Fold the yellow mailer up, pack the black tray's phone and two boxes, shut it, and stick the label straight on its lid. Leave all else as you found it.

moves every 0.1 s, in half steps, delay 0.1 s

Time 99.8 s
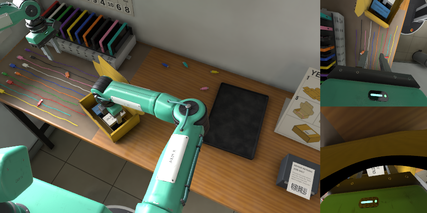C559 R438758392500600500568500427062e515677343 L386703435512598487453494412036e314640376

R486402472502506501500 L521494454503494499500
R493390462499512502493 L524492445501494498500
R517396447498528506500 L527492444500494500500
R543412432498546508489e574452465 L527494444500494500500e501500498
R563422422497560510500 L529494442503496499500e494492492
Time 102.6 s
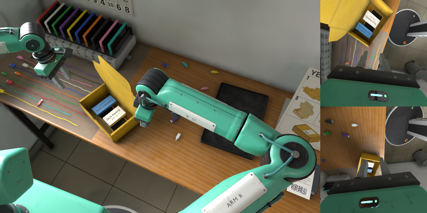C559 R478702357483598505464498407035e564650302 L404700398515599492464498407036e307636372

B488540467
B486549460
B485555455
B484560451
B483563448
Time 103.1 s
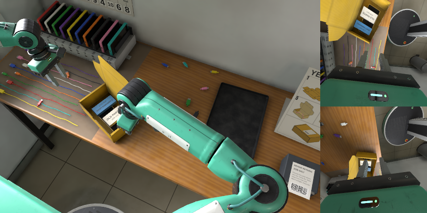C559 R465702350484598507451498413035e545650285 L398700402514598490451498413036e300636388

B483565446
B483564447
B483562449
B484557453
B486551458
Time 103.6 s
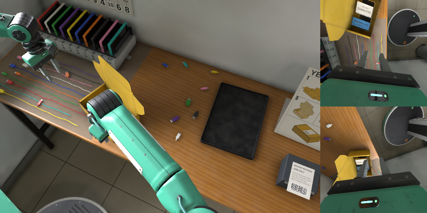C559 R446702344486598510434498425035e507650261 L391700408512598487434498425036e293636417

B488543464
B490534471
B493524480
B496514489
hold
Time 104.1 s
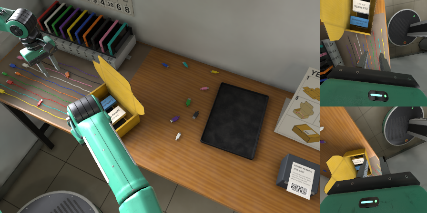C559 R438702342487598512427498432035e492650254 L389701411511598486427498431036e292636429

hold
hold
hold
hold
hold
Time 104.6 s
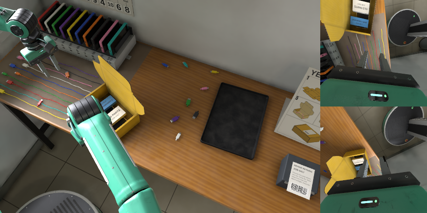C559 R438702342487598512427498432035e491650254 L389700411511598486427498432036e292636430

hold
hold
R519500519 L517500512
R541502541 L537502529
R562506562 L557506546
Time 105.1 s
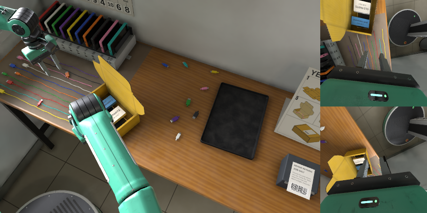C559 R440702345487598512427498432035e491650254 L392701413511598486427498431036e293636430

R574508575 L569508554e570498504
R577506580 L572506557e577498502
R577504580 L572506557e575506501
R577504580 L570506556e576510500
R575506579 L568506556e579512496
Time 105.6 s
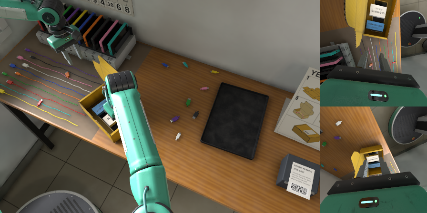C559 R461704366486598511427498432035e489653266 L410703429510598486427498432036e310636431

R566506568 L560504547
R551504550 L545502536
R527498526 L524500518
R506496506
hold
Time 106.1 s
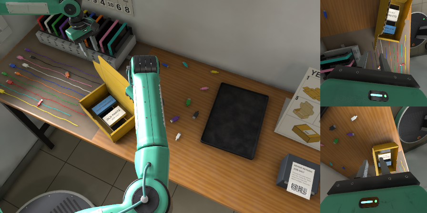C559 R474705380487598511427498432035e485655279 L422704439510598486427498432036e325639430

hold
hold
hold
hold
hold
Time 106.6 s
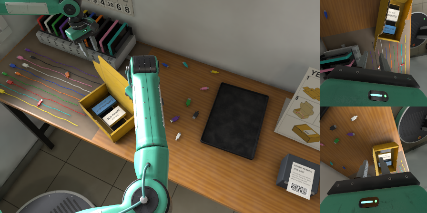C559 R474705380487598512427498432035e485655279 L422704438511598486427498432036e325639430

hold
hold
hold
R498498499
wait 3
R496514499500500500495 L499514489500500500495
R494534500 L500534481500498500500
R491550503 L502550482e512518502
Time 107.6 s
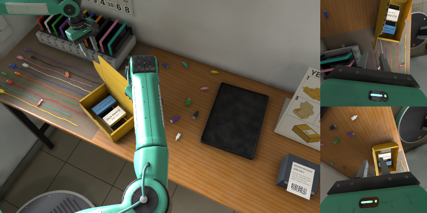C559 R473706380487598512427499432030e485655279 L422705438511598486427498432031e325640430

R492556506500500500492 L504556487502500501492e516520501
R492556504 L506554489e521522500
R493548502 L505548491500500500500
R494526500 L502526494
hold
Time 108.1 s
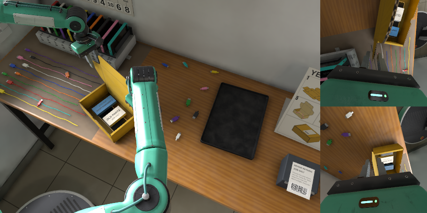C559 R471721382487598511427498432022e485662281 L424720435510599486428498431023e327645431

R499498497
R501498498500500500478 L499496497500500500478
R501498498
hold
hold
